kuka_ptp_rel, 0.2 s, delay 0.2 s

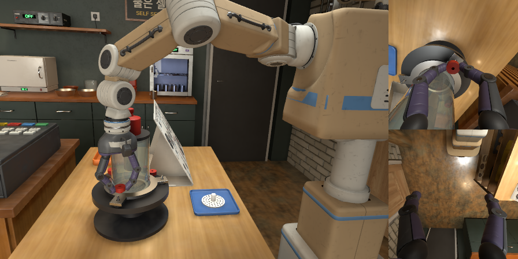R joints 142 4 -117 78 -84 54 63, 385 -139 474, 0 0 -100, 0 100 0, 126, tips 0 -74 146, 0 74 147. L joints 74 128 -110 85 -58 12 -17, -51 690 155, 0 0 -100, -42 91 0, 20, tips 0 18 146, 0 -19 146. Torso joints 607. Base. Camera -654 592 480, 95 -14 -27, -13 -99 4

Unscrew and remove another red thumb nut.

R: PTP_REL {A1 -0.03, A2 -0.16, A3 -0.10, A4 -0.19, A5 0.01, A6 0.08, A7 -0.08}
L: PTP_REL {A1 0.82, A2 2.37, A3 -0.99, A4 6.36, A5 0.60, A6 -3.42, A7 2.97}
L: GRIP(5.3)
